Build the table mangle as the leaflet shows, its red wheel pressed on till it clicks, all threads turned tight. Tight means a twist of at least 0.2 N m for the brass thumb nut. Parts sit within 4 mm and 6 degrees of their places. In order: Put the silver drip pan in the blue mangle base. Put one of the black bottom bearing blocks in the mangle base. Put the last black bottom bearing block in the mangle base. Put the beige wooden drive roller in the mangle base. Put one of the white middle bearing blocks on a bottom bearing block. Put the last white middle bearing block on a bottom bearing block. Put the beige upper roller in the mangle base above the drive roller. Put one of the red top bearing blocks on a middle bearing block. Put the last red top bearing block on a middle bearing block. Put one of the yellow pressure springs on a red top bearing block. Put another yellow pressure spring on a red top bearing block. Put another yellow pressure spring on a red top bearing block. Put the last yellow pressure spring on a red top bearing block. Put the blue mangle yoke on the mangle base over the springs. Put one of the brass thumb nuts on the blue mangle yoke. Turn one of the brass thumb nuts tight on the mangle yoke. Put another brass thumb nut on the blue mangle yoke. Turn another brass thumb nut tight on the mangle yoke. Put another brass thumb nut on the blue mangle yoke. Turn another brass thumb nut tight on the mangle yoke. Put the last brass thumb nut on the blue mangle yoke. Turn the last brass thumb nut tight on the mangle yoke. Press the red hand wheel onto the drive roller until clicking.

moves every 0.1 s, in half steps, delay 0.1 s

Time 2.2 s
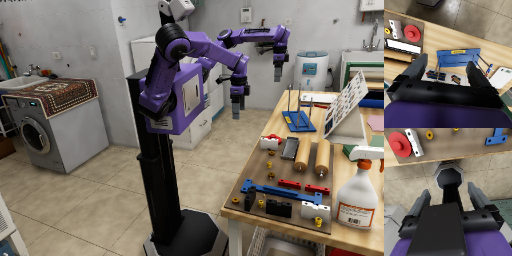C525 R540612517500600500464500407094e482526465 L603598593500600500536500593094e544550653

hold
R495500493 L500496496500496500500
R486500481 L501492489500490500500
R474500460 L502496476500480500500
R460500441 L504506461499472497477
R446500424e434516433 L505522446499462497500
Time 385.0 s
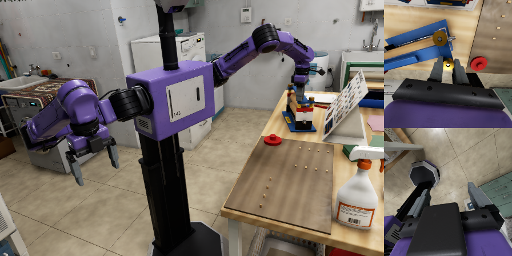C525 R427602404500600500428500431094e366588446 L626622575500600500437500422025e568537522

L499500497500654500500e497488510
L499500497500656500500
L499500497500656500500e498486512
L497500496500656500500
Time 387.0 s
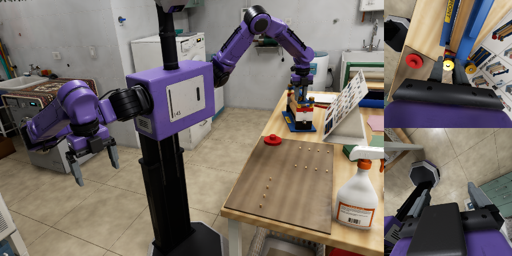C525 R427602403500600500428500431094e366588446 L626622574500600500599500485025e564521543

L499500502500654500500
L500500500500654500500
L500500500500646500500e492488569
L500500500500606500500
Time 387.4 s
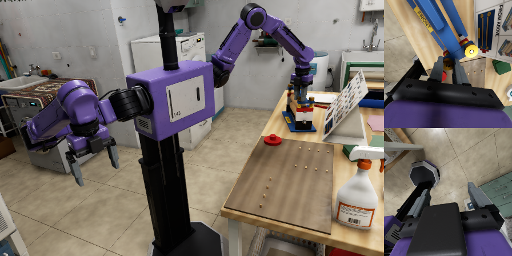C525 R427602403500600500428500431094e366588446 L626622575500600500555500416025e562517553

L500500500500562500500
hold
hold
hold
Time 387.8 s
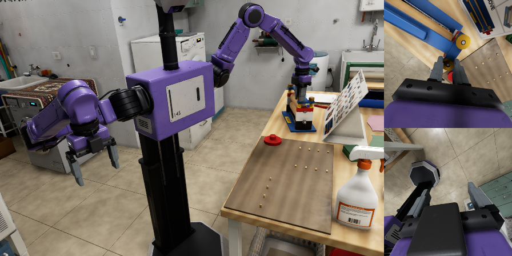C525 R427602404500600500428500431094e366588446 L626622575501600500521500402025e561516559

hold
L500500500500500500510
L500500500500500500508
hold
hold
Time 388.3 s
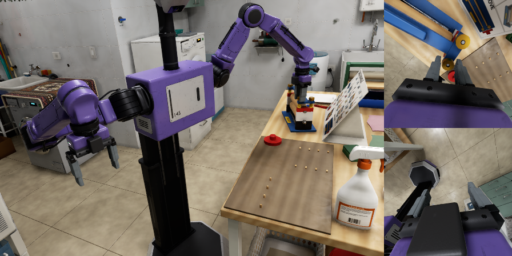C525 R427602404500600500428500431094e366588446 L626622575501600500520500402035e561516559

L500500500500474500500
L500500500499430502500
L500500500499388502500e509510443
L500500500500362500500
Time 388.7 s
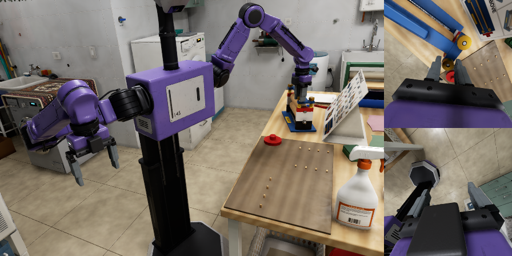C525 R427602404500600500428500431094e366588446 L626622575500600500532500405033e561517558

L501500498500352500500
L498500499500348500500e510520432
L500500500500348500500
L500500500500348500500
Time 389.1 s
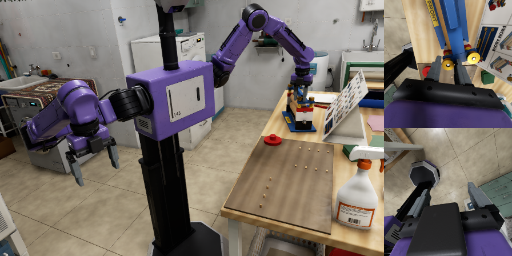C525 R427602403500600500428500431094e366588446 L626622574500600500589500455033e563519548

L500500500500348500500e511526444
L500500500500348500500
L500498500500346500500e509528450
L500500500500346500500
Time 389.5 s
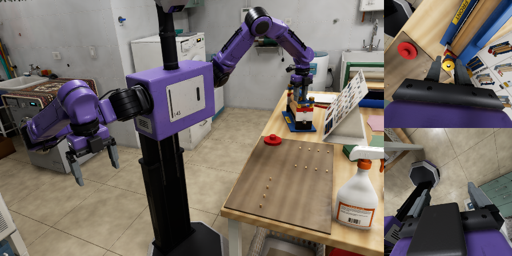C525 R427602404500600500428500431094e366588446 L626622575500600500593500536033e564523539

L500500500500348500500e506528460
L500500500498348499500
L500500500498348499500e507528467
L500500500498348499500
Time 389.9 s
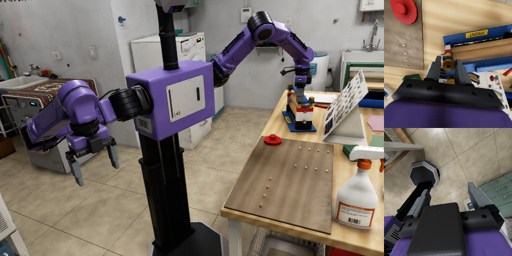C525 R427602404500600500428500431094e366588446 L626622575500600500536500593033e565527532

L500500500500346500500e508526470
L500500500499346502500
L500500500499346502500e506522476
L500498500500348500500
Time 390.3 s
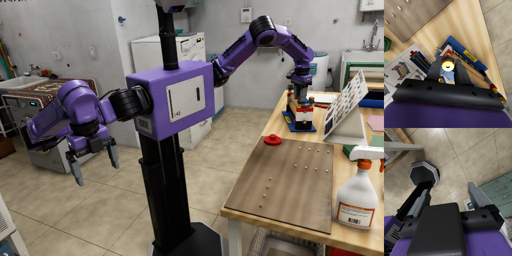C525 R427602404500600500428500431094e366588446 L626622574500600500454500589033e566531527

L500500500500348500500e504522480
L500498500500348500500
L500500500500346500500e504518484
L500500500500346500500
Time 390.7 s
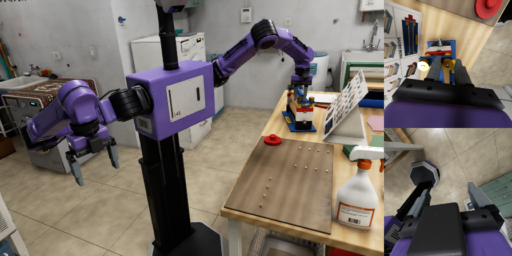C525 R427602404500600500428500431094e366588446 L626622574500600500403500526033e567534524

L502500501500346500500e503516486
L502500501500348500500
L500498500500348500500e502516488
L500500500500348500500
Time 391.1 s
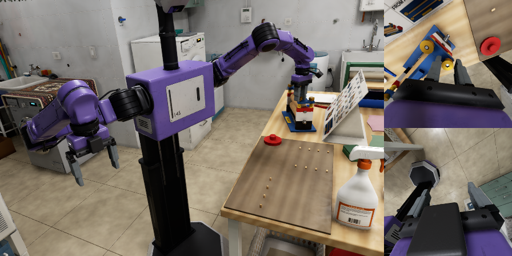C525 R427602404500600500428500431094e366588446 L626622575500600500416500445033e568536522

L500500500500372500500
L500500500500416500500
hold
hold
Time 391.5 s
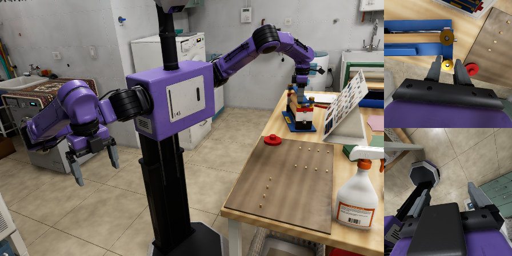C525 R427602404500600500428500431094e366588446 L626622574500600500473500404033e568538522

hold
hold
L500500500501500498483
Le500504496
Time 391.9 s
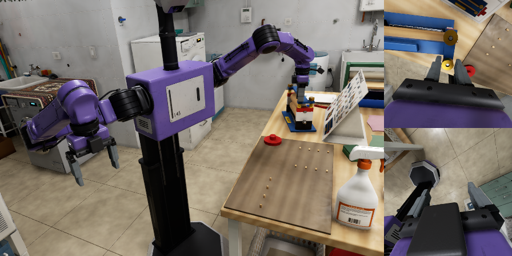C525 R427602404500600500428500431094e366588446 L626622574500600500479500402033e568538521

hold
hold
L498500499500508500500
L498500499500546500500e499498502
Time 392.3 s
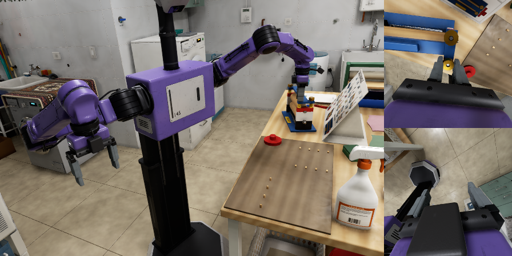C525 R427602404500600500428500431094e366588446 L626622575500600500479500402026e568538521

L498500499500592500500
L498500499500628500500e499492506
L498500499500646500500
L498500499500652500500e498490508
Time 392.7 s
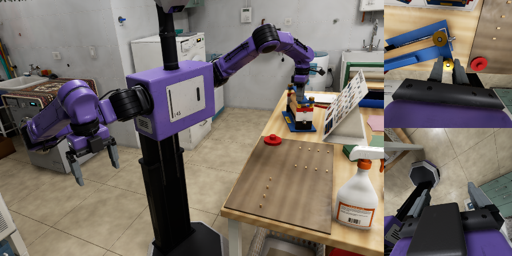C525 R427602404500600500428500431094e366588446 L626622575500600500437500422025e568537522

L499500497500654500500
L499500497500654500500e497488510
L499500497500654500500
L499500497500656500500e497484514
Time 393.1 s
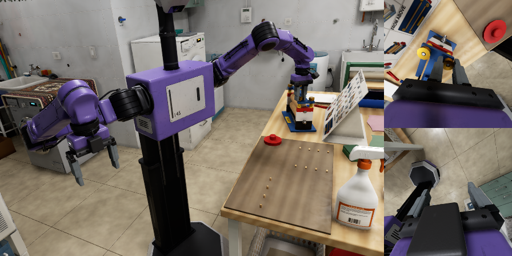C525 R427602404500600500428500431094e366588446 L626622575500600500400500494025e568535523

L498500499500656500500
L497500498500656500500e496482516
L497500498500654500500
L497500498500654500500e495482518
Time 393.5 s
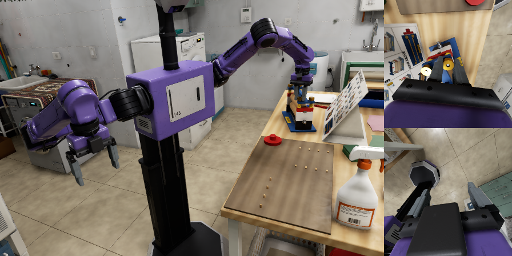C525 R427602404500600500428500431094e366588446 L626622575501600500429500570025e567532526

L497500498500654500500
L497500498500654500500
L497500498500654500500e493476528
L497500498502654501500
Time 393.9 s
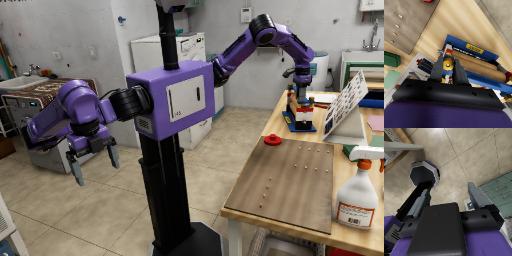C525 R427602404500600500428500431094e366588446 L626622575501600500504500600025e566529529

L497500498502656501500
L498500499502656501500e494476536
L498498499500656500500
L498498499500654500500e491476541
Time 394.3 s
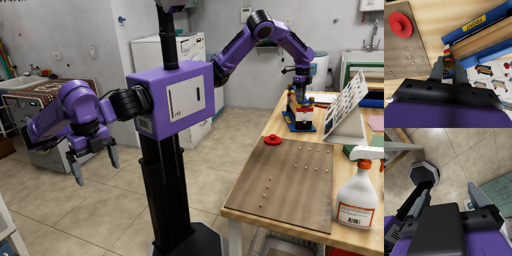C525 R427602404500600500428500431094e366588446 L626622575500600500577500563025e565525535

L498498499500654500500
L498498499500654500500
L498498499500654500500e489476556
L498498499500654500500
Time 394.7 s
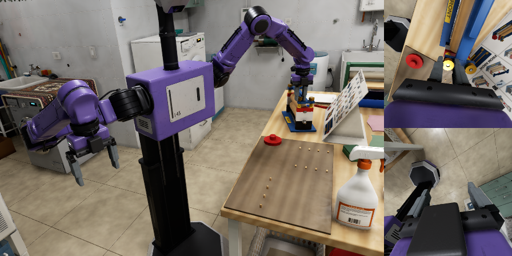C525 R427602404500600500428500431094e366588446 L626622575500600500599500485025e564521542

L498498499500654500500e489480560
L498498499500654500500
L498498499500646500500e492484564
L500498500500606500500
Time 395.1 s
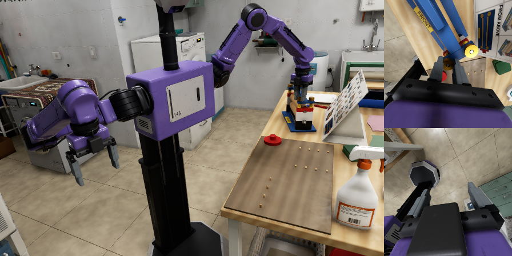C525 R427602404500600500428500431094e366588446 L626622575500600500555500416025e562518551

L500498500500562500500
hold
hold
hold
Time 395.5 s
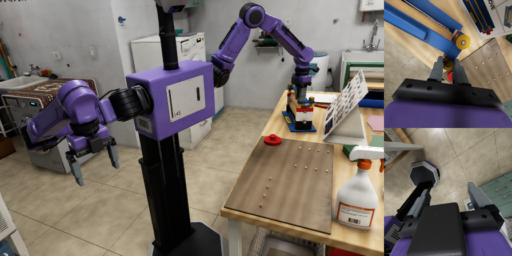C525 R427602404500600500428500431094e366588446 L626623575500600500521500402025e561517558

hold
L500498500500498500510
L500498500500498500507
L498500499
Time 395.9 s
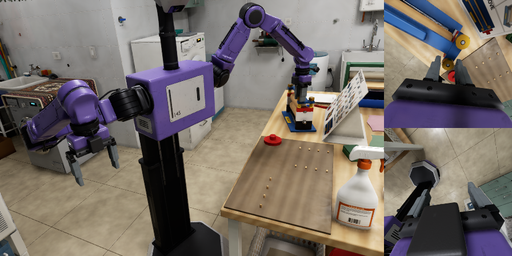C525 R427602404500600500428500431094e366588446 L626622575500600500521500402033e561517558

hold
L500500500500476500500
L500500500500432500500
L500500500500388500500e507512447
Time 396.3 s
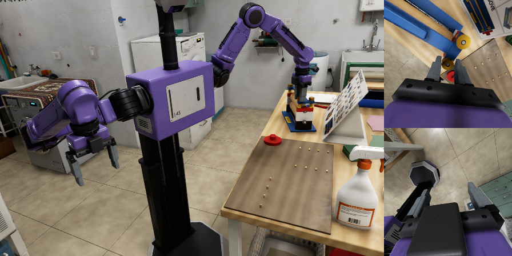C525 R427602404500600500428500431094e366588446 L626622574500600500527500404032e561516557

L500500500500362500500
L500500500500352500500e511520431
L500500500500350500500
L500500500500348500500e512526438
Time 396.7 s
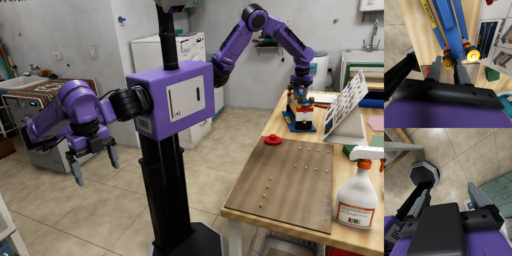C525 R427602403500600500428500431094e366588446 L626622575500600500584500446032e562519549

L500500500498348499500
L500500500498346499500e510528446
L500500500500346500500
L500500500499348502500
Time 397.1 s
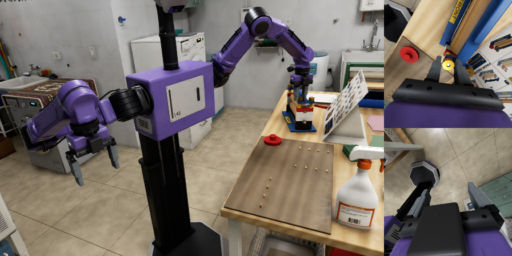C525 R427602404500600500428500431094e366588446 L626622575501600500597499526032e564522540

L500500500499348502500e509528459
L500500500497348501500
L500500500500348500500e507528463
L500500500500346500500
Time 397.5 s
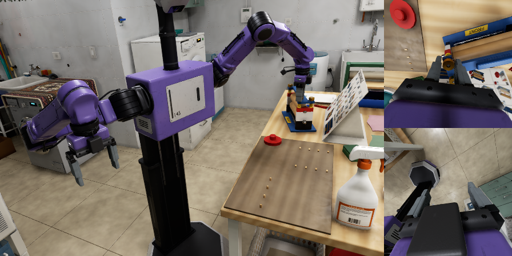C525 R427602404500600500428500431094e366588446 L626622574500600500545500589032e565527533

L500500500500346500500e506526469
L500500500500346500500
L500500500500348500500e505522475
L500500500500348500500
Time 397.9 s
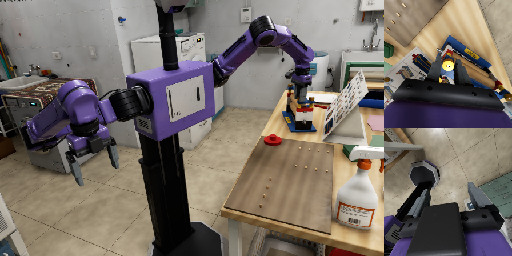C525 R427602404500600500428500431094e366588446 L626622574500600500464500593032e566530528

L500500500498348499500e504520480
L500498500498348499500
L500498500498346499500e505520482
L500500500500346500500
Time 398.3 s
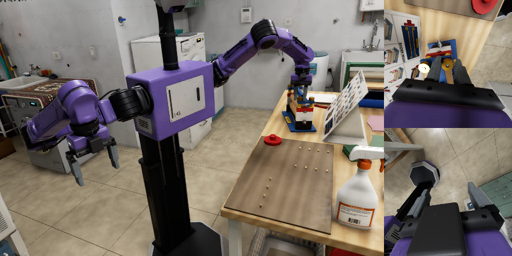C525 R427602404500600500428500431094e366588446 L626622574501600500407501536032e567533525

L500500500500346500500e506518485
L502500501500348500500
L500500500500348500500e504514489
L500500500500348500500
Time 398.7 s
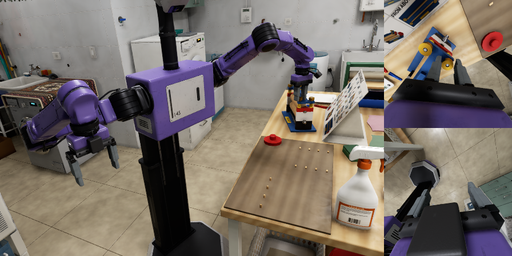C525 R427602404500600500428500431094e366588446 L626622574500600500411500455032e568536522

L500500500500346500500e503514490
L500498500498372499500
L500500500500416500500
hold
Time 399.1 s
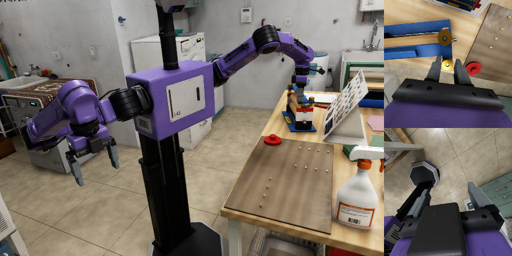C525 R427602404500600500428500431094e366588446 L626622574500600500468500405032e568538521

hold
hold
hold
L500500500500500500483
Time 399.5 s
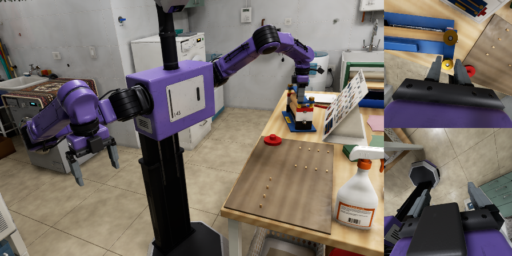C525 R427602404500600500428500431094e366588446 L626622574500600500479500402032e568538521

hold
hold
hold
L500500500500508500500
L500500500500546500500e500500500
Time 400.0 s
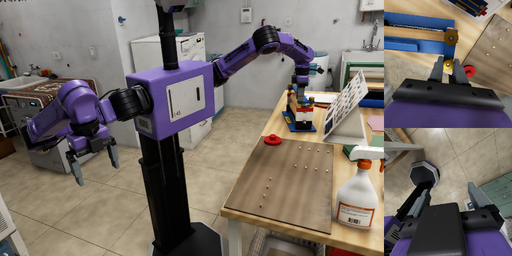C525 R427602404500600500428500431094e366588446 L626622575500600500479500402025e568538521

L500500500500592500500
L501500498500628500500e497494505
L499500497500646500500
L499500497500652500500e498490508
